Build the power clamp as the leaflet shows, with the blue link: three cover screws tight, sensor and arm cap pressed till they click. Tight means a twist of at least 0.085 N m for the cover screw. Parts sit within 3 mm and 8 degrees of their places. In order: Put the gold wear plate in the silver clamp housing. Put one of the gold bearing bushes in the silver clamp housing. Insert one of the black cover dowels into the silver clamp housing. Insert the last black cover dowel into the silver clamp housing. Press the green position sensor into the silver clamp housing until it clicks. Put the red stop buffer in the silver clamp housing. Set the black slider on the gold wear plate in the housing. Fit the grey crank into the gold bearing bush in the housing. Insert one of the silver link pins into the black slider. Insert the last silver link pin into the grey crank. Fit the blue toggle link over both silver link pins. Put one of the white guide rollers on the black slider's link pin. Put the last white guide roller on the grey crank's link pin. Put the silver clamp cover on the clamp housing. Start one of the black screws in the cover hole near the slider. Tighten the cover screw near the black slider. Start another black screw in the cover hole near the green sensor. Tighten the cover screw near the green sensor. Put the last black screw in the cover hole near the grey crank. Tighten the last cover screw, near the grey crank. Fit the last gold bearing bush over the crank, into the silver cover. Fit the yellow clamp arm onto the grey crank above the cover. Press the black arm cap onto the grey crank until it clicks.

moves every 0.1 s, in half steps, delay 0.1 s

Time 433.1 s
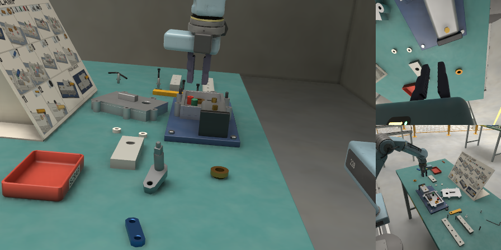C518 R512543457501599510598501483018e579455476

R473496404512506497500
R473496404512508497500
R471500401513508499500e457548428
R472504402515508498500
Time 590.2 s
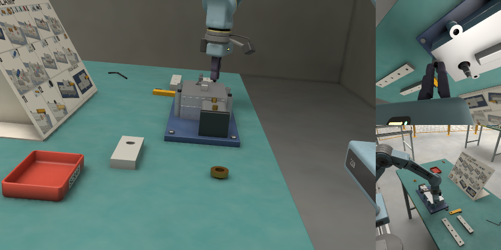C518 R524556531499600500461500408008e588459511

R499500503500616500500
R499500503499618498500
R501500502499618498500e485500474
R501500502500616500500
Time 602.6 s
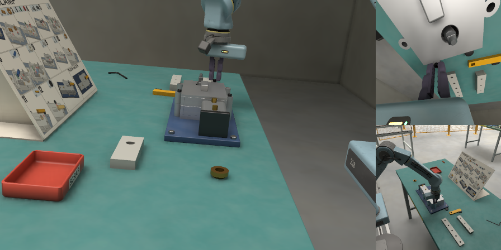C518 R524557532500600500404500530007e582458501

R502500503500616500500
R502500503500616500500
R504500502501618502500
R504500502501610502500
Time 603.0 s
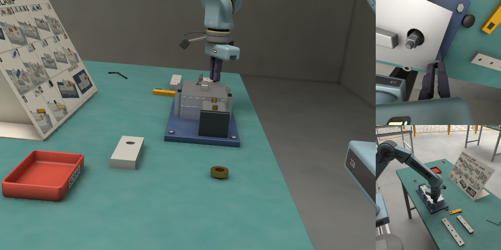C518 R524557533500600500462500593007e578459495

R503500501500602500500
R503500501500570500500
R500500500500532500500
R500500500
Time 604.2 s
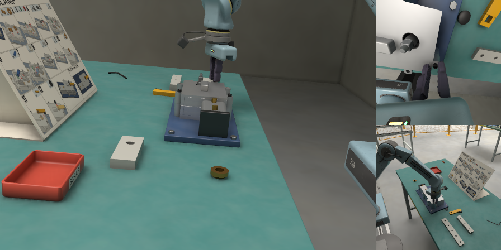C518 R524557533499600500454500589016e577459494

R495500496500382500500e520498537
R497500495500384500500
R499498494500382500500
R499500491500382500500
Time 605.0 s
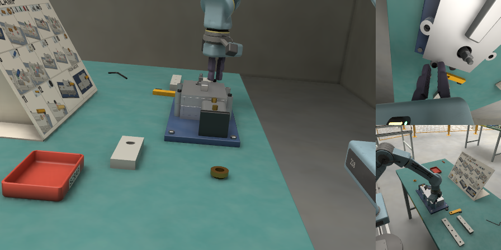C518 R523557531499600500423499436016e585459507

R507500496502384499500
R506500499500386500500
R506500499500390500500
R507500500500388500500
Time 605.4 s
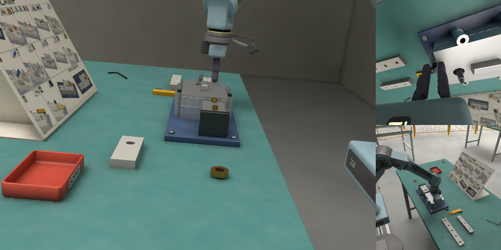C518 R525557530500600501499501400016e589460514

R507500503499388498500
R506500506499388498500
R506500506500390500500e520514537
R505502504500392500500
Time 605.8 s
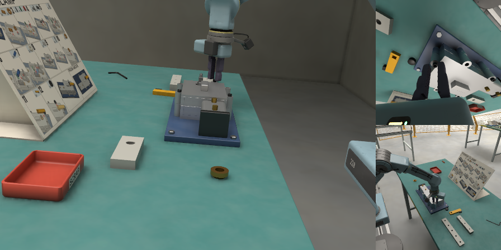C518 R526557531500600501574500433016e593461520

R502500508498392501500
R500500507498394501500
R500500507500396500500
R499502505500400500500
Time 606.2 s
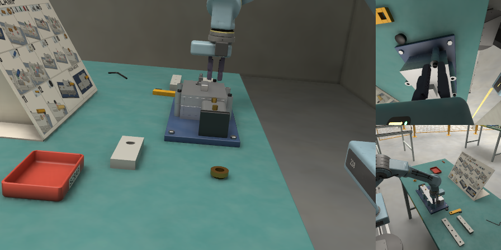C518 R527557532500600500600500508016e596465528

R498502504500408500484
R498500504500442500500
R495500499500482500500
R499500498500532500500e496498498
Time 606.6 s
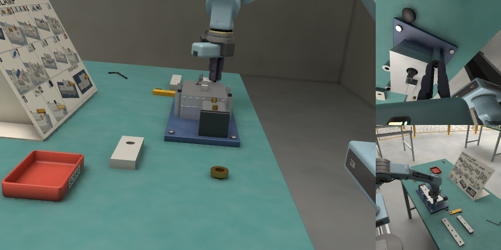C518 R526557532500600501581500559008e597468532

R501500497500574500500
R501500497500598500500
R501500497500604500500
R500500496500606500500
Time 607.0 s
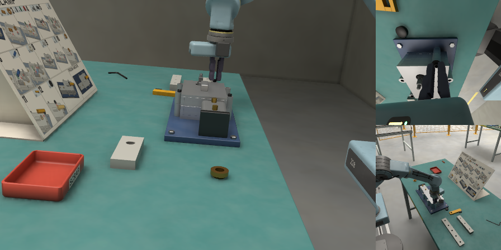C518 R526557532500600500600500507007e596466529

R500500496500608500500
R498500497502608499500e488488472
R498500497502610499500
R498500497500612500500
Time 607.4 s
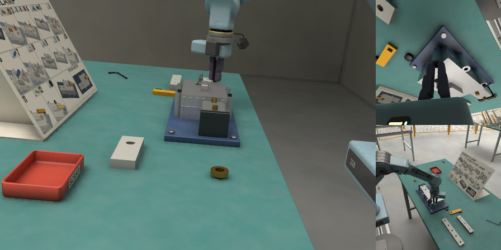C518 R526557531500600500574500433007e593463523

R496500498500612500500
R496500498500612500500
R496500498500610500500
R496500500500614500500
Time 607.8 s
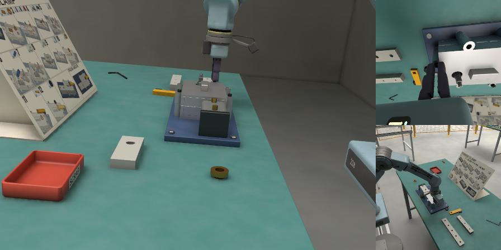C518 R525557531499600500498500400007e590460516

R496500500499614498500e485496474
R496500500499616498500
R497500502500618500500
R497500502500618500500
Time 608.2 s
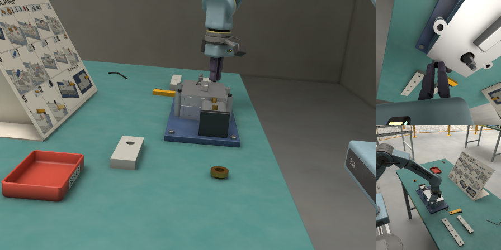C518 R524557531500600500422500437007e586459509

R497500502500616500500
R499500503500616500500e485500474
R499500503500616500500
R499500503500620500500
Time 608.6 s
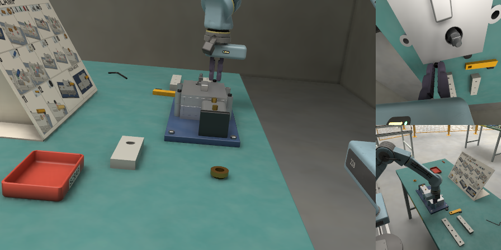C518 R524557532500600500402500520007e583458503

R501500502500618500500
R501500502500618500500
R501500502500618500500
R503500501501616502500e486502473
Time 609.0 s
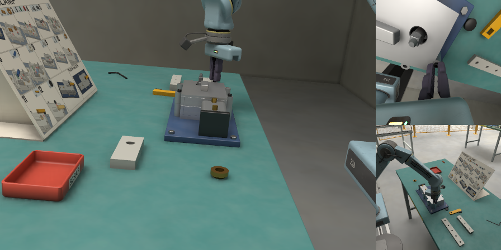C518 R524557533500600500454500589007e578459495

R502500499501604502500
R502500499501586502500
R500500500500546500500
hold
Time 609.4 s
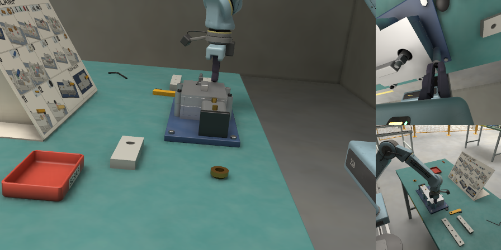C518 R525557533500600500523500597007e575460489

hold
R497500502500460500515
R496500505498418501508
R495502503498394501500
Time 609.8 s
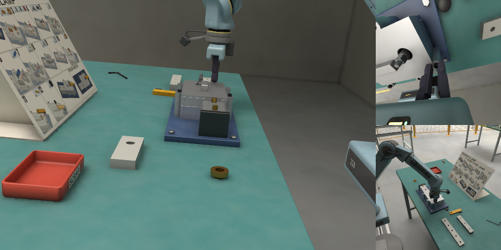C518 R525557533500600500505500600016e575460490

R494500501500386500500
R493500497500384500500
R495500496500384500500
R497500495500382500500e519498535
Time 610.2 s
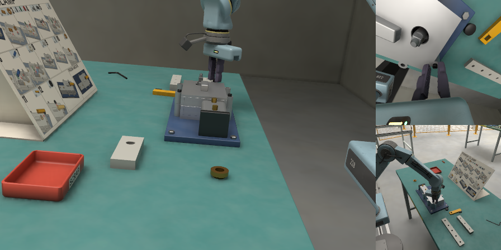C518 R523557533500600500428500570016e578459497

R496498493500382500500
R499498494500384500500
R499500491500382500500
R502500492500384500500
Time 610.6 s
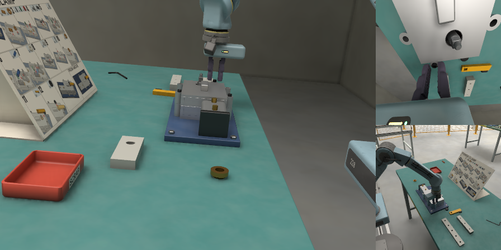C518 R523557531499600500401499488016e582459504

R505500492500382500500
R506500494500382500500e520504534
R507502496500384500500e521506536
R508500498500384500500e519506533
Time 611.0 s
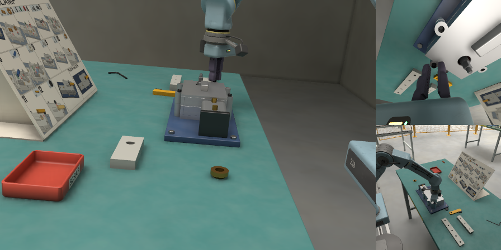C518 R524557530499600500437500422016e586459510

R506500499500388500500e517504529
R507500500500390500500
R508502502500388500500
R507500503500390500500
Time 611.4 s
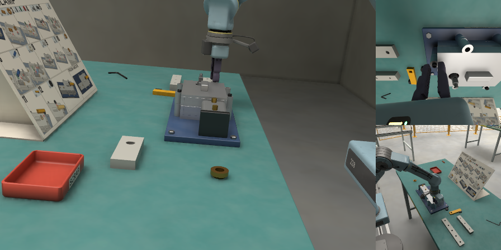C518 R525557530500600500528500404016e590460517

R505500504500392500500
R503500505500394500500e517514536
R503500505500392500500
R502500508500394500500
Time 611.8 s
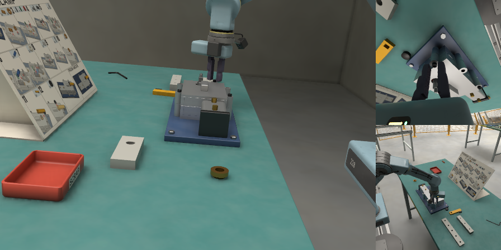C518 R526557530500600501585500447016e594463523

R501500506500394500500
R500500507500394500500
R497502507499400498500
R496500505500414500484
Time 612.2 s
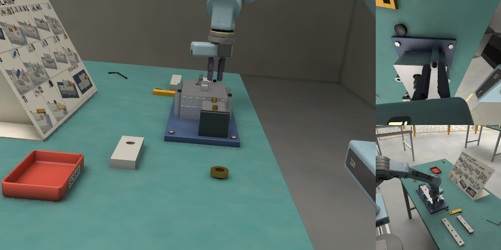C518 R527557532500600501594500533016e597466530

R497500502498454501500e505514516
R498500497500498500500
R499500498500548500500
R501500497500584500500
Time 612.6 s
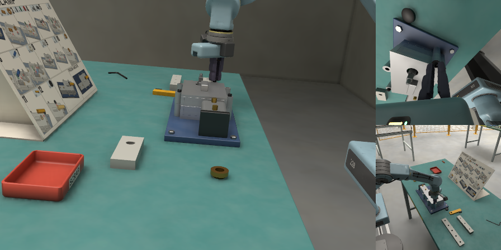C518 R526557532500600501585500553008e597468532

R500500496500600500500
R500500496500606500500e490486476
R500500496500606500500
R498500497500608500500
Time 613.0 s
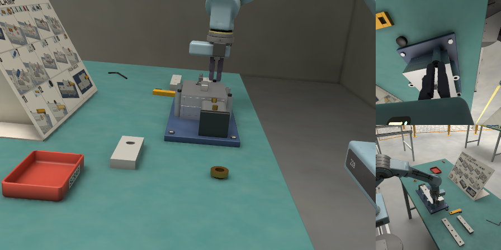C518 R526557532500600500600500491007e595465527

R498500497500610500500
R498500497502610499500
R498500497502612499500
R496500498500610500500e485492474
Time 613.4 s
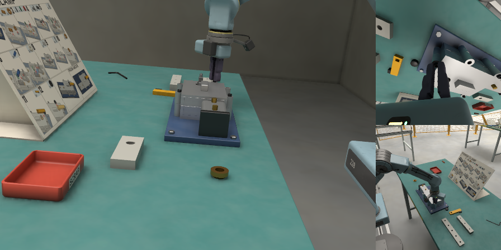C518 R525557531500600501552501414007e592462520

R496500498500606500500
R496500498500602500500
R497500499500572500500
R499500498499532498500
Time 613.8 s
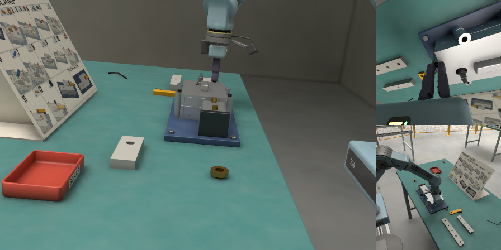C518 R525557531499600501478500403007e589460514

hold
R499500498500500500500
hold
hold
R499500498500508500500
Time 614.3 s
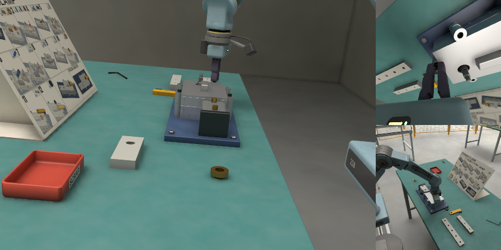C518 R525557531500600500470500404007e588460513

R500500500500522500500
R500500500500534500500
R500500500500544500500
R500500500500548500500
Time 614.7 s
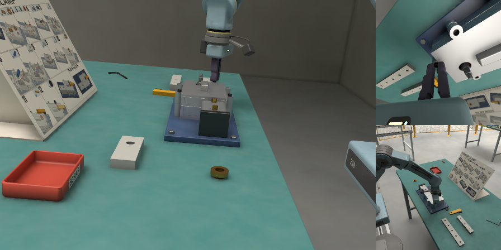C518 R524557531500600500456500410007e588459512

R500500500500548500500
R500500500500550500500
R500500500500550500500e496500493
R500500500500548500500
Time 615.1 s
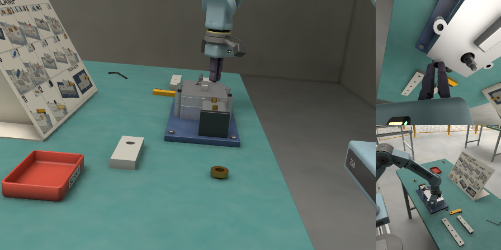C518 R524557531499600501426500432007e586459509

R500500500500548500500
R500500500500550500500
R500500500500550500500
R502500499500548500500
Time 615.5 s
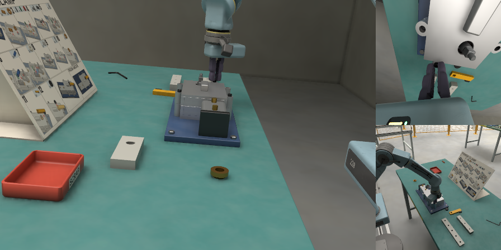C518 R524557531499600501407500464007e585459506

R502500499500548500500
R502500499499550498500
R502500499497550499500
R502500499498550501500
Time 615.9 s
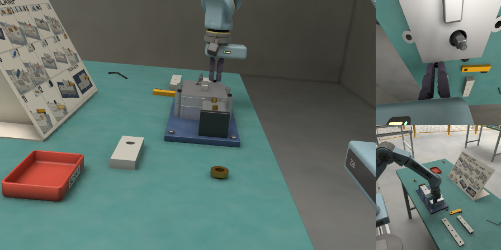C518 R524557532500600501400500500007e583459503

R502500499500550500500
R501500497499540498500
R500500500500488500500
hold
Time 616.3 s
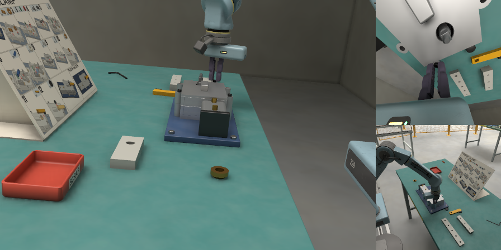C518 R524557532500600501406500534007e581459500

hold
R500500500500498500500
hold
R502500499500504500500
R504500500500524500500
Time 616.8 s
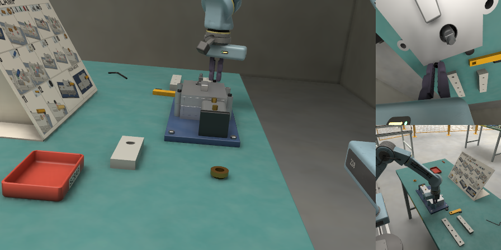C518 R524557532499600501403499523007e582458501

R507500500500546500500
R507500500500562500500
R509500499499570498500
R509500499499574498500
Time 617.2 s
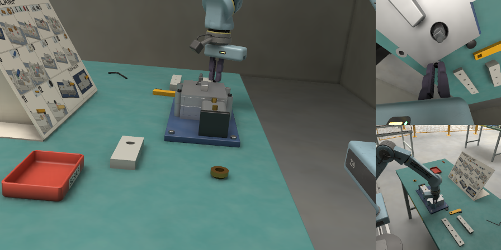C518 R524557532498600501410498544007e581458499

R509500499499574498500
R510500497497576499500
R509500495497574499500e492502486
R506500494499574498500
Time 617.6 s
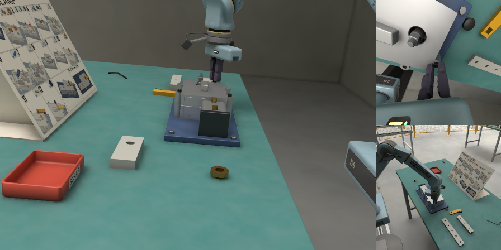C518 R525557533498600501451498587008e579458494

R506500494499574498500
R503500493497574499500
R503500493497572499500
R500500493497572499500
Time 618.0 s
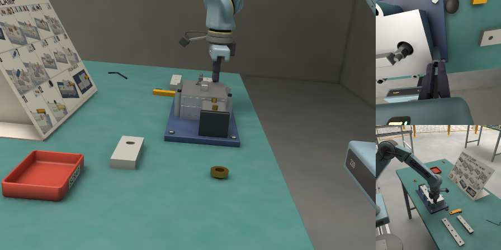C518 R525557533499600501504499600008e576459490

R500500493500572500500
R499500494500564500500
R499500494498548501500e494502490
R497500495498526501500
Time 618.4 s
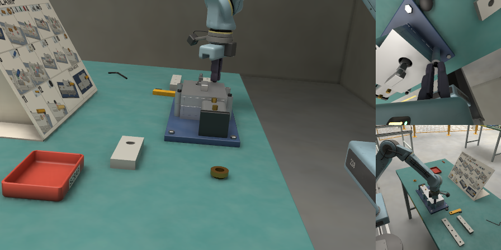C518 R526557533500600500552500585008e573461485

hold
R497500495500502500500
hold
hold
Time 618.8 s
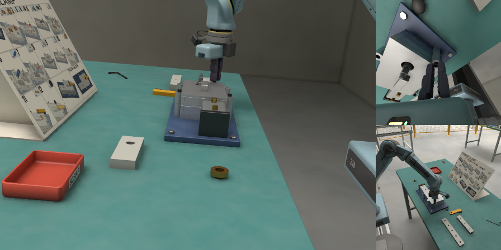C518 R526557533500600500562500578008e573461485

R500500500500500500500
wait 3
R499500498500500500515
R499500498500500500505
hold
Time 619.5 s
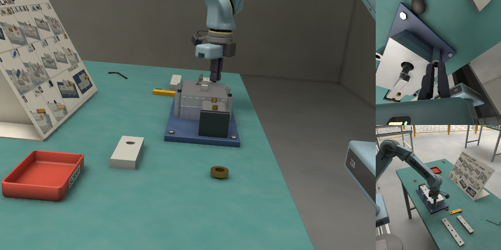C518 R526557533500600500562500578010e573461484

hold
R499496498
R499472498
R499446494498494501500
R501444478498466501500
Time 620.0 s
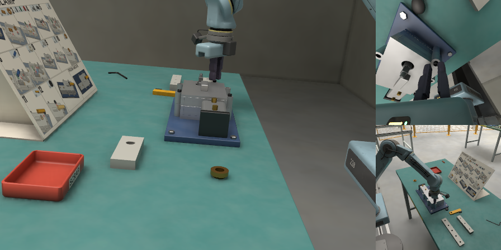C518 R526555533500600500562500578013e574460484

R502458464500434500526
R498472454500418500500
R499482452500414500500
R499490452500416500500
